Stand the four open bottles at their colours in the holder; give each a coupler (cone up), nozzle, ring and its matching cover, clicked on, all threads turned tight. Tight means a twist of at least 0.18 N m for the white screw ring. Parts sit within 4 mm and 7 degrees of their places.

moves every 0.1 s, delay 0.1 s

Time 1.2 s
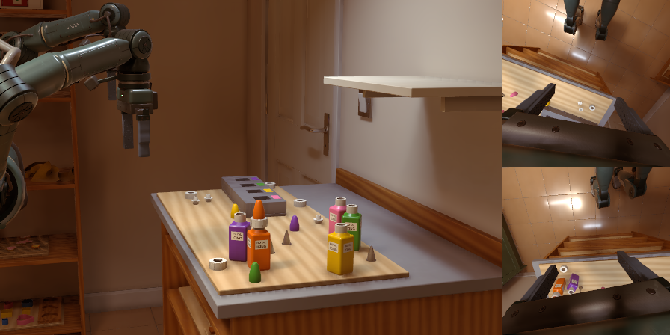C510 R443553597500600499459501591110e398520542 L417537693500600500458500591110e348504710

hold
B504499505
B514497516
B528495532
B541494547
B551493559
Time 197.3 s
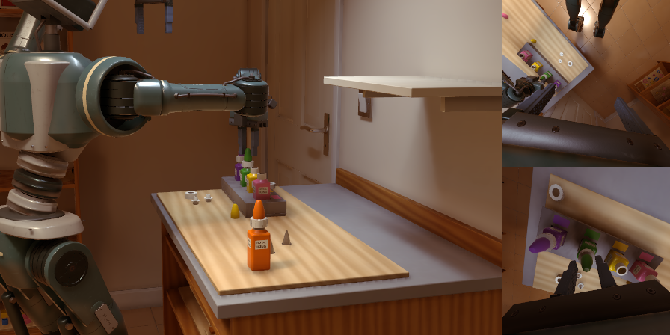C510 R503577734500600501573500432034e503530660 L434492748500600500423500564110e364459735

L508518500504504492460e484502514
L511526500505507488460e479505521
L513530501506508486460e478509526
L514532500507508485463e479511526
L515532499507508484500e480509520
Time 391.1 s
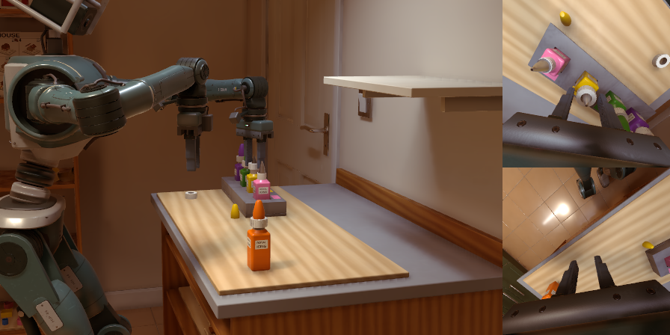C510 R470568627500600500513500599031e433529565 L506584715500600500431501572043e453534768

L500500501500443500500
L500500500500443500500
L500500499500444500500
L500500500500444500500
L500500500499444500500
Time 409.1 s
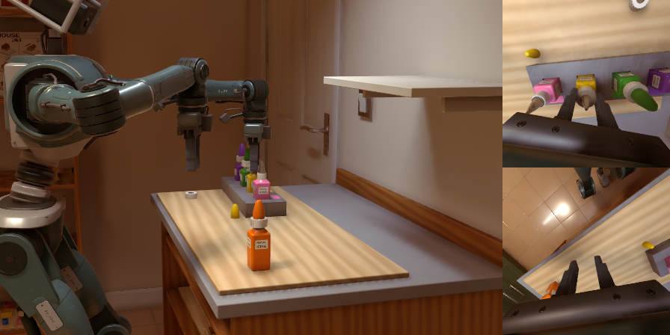C510 R470568627500600500513500599031e433529565 L506586715500600500514500599033e453534768

L500500500500515500500
L500500500501515500500
L500500500500515500500
L500500500500515500500
L500500500500515500500
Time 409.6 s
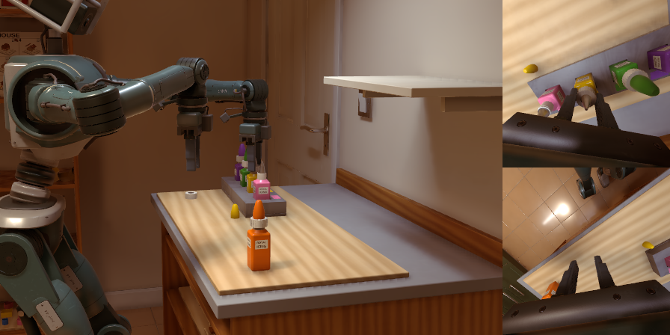C510 R470568627500600500513500599031e433529565 L506586715500600500540500592033e453534768

L500500500501514500500
L500500500500508500500
L500499500500503500500
hold
hold
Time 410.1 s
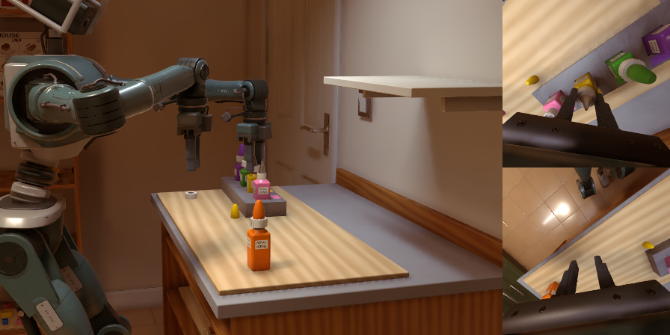C510 R470568627500600500513500599031e433529565 L506586715500600500557500582033e453534768

hold
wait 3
L500499500500478500510
L500499500500456500500
L500499500500446500500
L500500500500446500500
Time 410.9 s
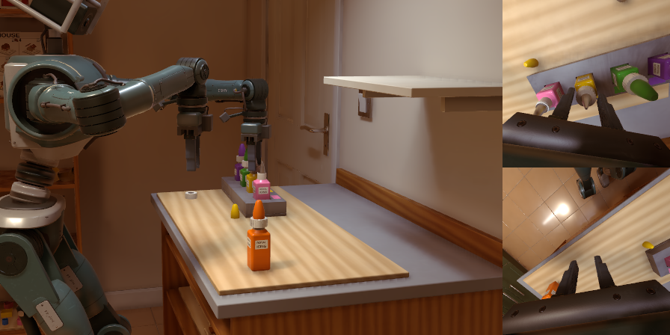C510 R470568627500600500513500599031e433529565 L506586715500600500519500598043e453534768

L500501500499446500500
L500501501499446500500
L500500501499446501500
L500500500500449501484
L500500500500469500500
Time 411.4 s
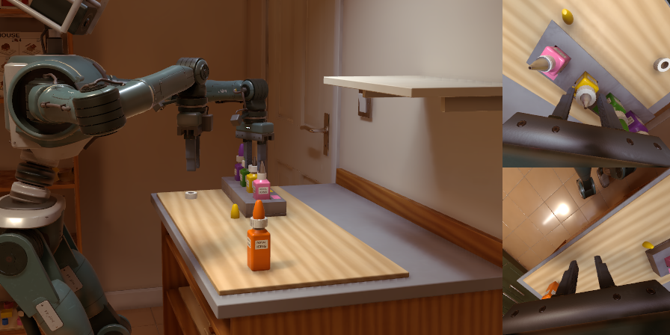C510 R470568627500600500513500599031e433529565 L506586715500600499428500569043e453534768

L500500500500492500500
L499500500500506500500
L500500500500513500500
L500500500500516500500
L500500501500516500490
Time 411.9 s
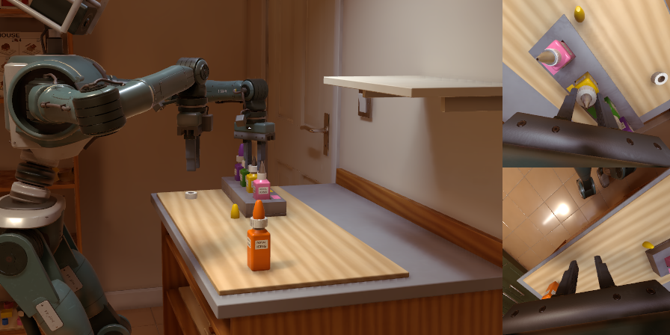C510 R470568627500600500513500599031e433529565 L506586715500600499425500566033e453534768

L500500500500515500500
L500500500500515500500
L500500500501515500500
L500500500500515500500
L500500500500515500500
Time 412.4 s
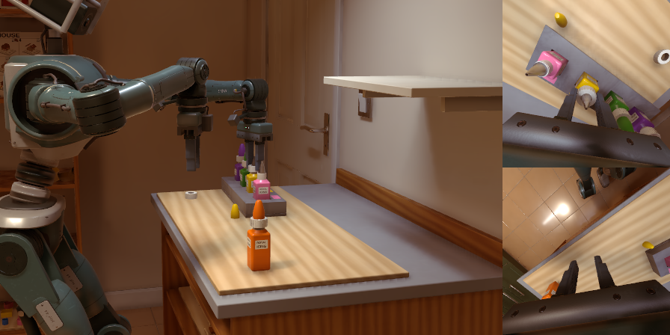C510 R470568627500600500513500599031e433529565 L506586715500600500444500583033e453534768

L500500500500515500500
L500500500500515500500
L500500500500515500500
L500500500500515500500
L500500500500515500500
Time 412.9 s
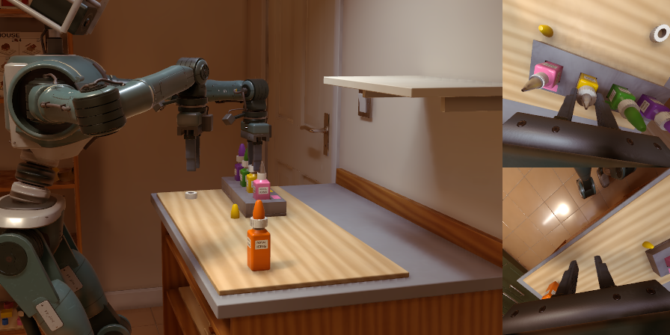C510 R470568627500600500513500599031e433529565 L506586715500600499471500596033e453534768

L500500500500515500500
L500500500500515499500
L500500500501515499500
L500500500501515500500
L500500500500515500500
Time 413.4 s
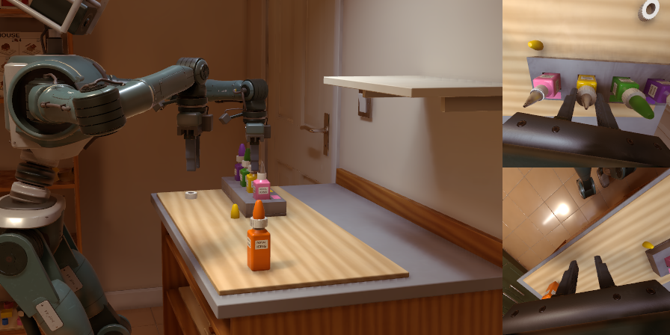C510 R470568627500600500513500599031e433529565 L506586715500600500499500600033e453534768

L500500500500515500500
L500500500500515500500
L500500500500515500500
L500500500500515500500
L500500500500515500500
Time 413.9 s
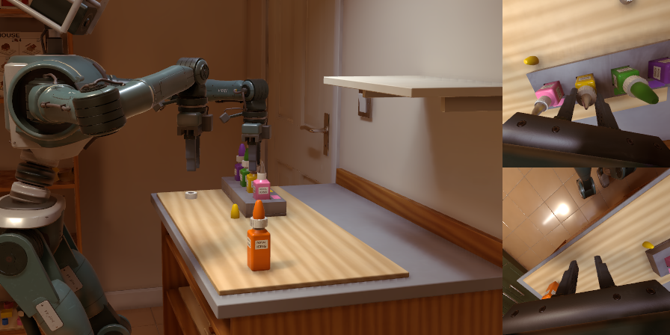C510 R470568627500600500513500599031e433529565 L506586715500600500526500596033e453534768

L500500500500515500500
L500500500500515500500
L500500500500515500500
L500500500500514499500
L500500500500509499500
